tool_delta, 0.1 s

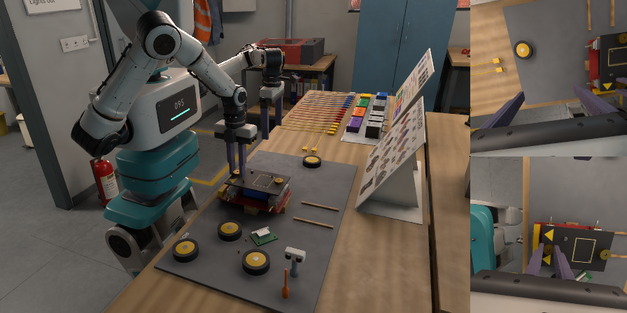R -22 544 950, -1 100 0, 87 1 -50, 26. L 113 482 1147, 0 100 0, -44 0 -90, 128. Base. Camera 658, -2 46 89, 100 5 0

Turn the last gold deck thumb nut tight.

R500500499499500499515 L500500500500500500500 B500500500
